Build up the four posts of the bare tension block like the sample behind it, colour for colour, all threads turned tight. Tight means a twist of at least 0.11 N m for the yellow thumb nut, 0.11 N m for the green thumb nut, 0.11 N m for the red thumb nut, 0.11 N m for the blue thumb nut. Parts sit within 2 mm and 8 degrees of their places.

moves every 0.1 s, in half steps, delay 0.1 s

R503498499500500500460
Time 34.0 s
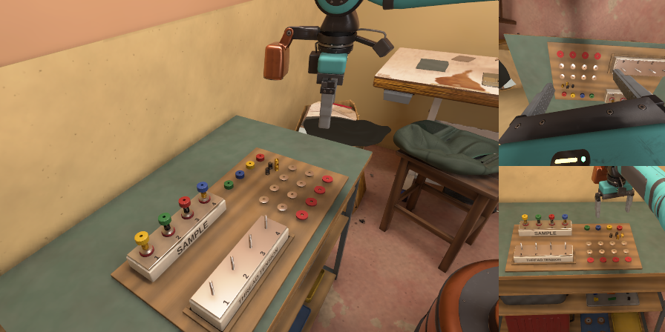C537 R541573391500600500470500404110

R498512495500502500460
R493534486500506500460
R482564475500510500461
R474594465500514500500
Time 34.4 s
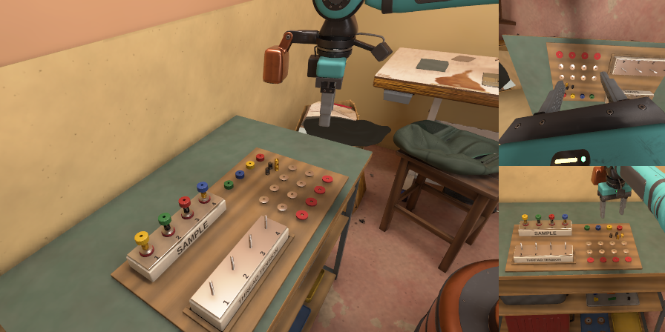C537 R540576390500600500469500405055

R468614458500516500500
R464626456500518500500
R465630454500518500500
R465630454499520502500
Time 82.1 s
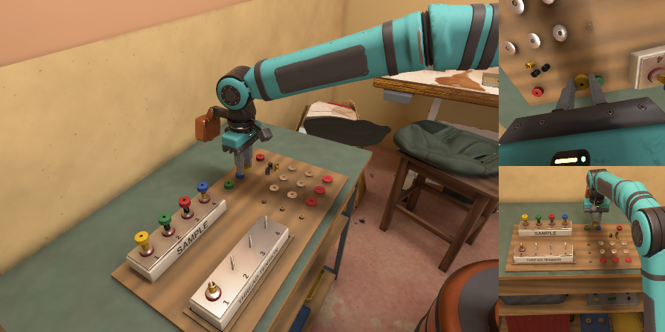C537 R494623408500600500445500417026

R479468352
R479470352
R479470352
R479470352
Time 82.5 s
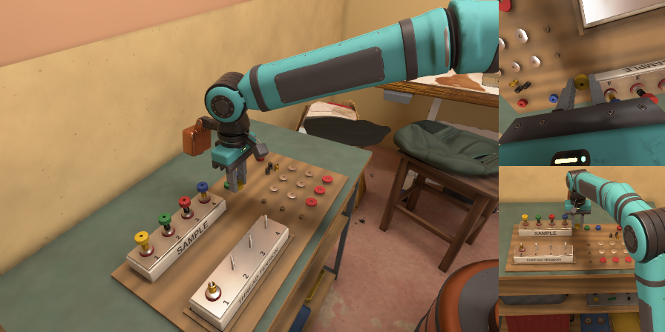C537 R491619388500600500444500417026

R479468352
R481468352
R481470352
R479470352
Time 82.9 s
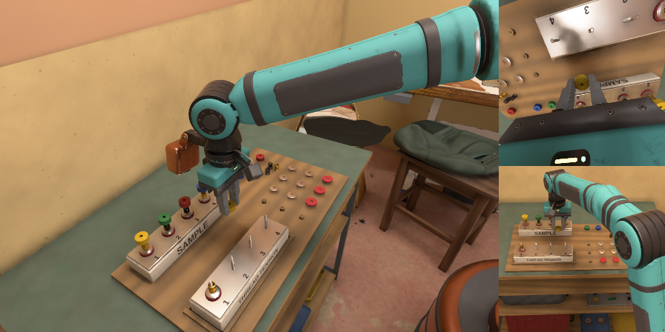C537 R487614362500600500445500417026

R479472352
R480474354
R480480359
R484494375
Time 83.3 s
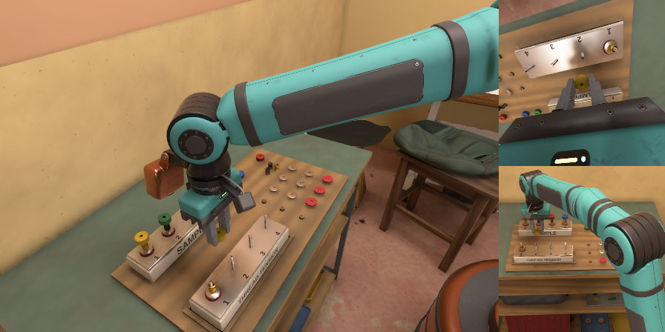C537 R483610339500600500444500417026

R486510396
R491524431
R495530461
R500522485
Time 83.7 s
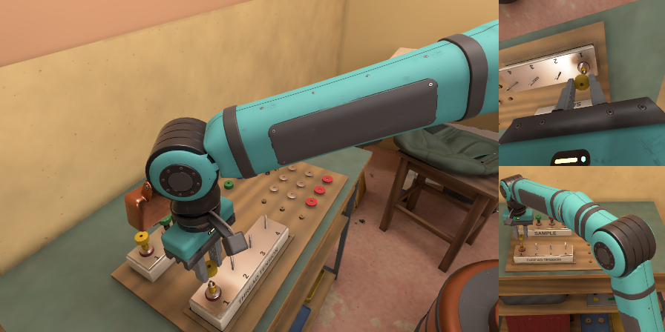C537 R481611323500600500445500417026

R502512496
hold
hold
hold
hold
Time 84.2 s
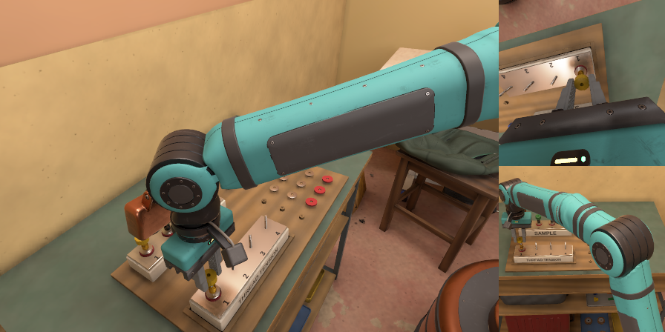C537 R481615321500600500445500417026

hold
hold
R505496504
hold
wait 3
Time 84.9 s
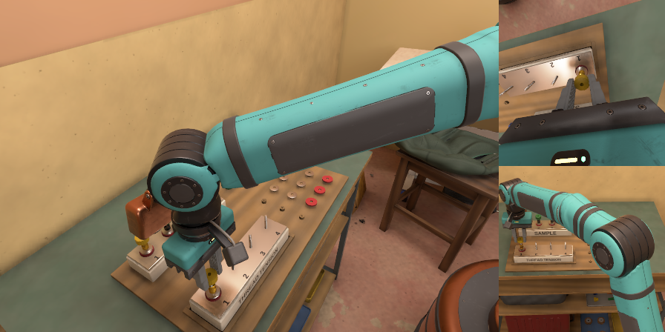C537 R481615322500600500445500417026

R502498501
hold
R502502501
R502504501
R502510501
R502512501
R502510501
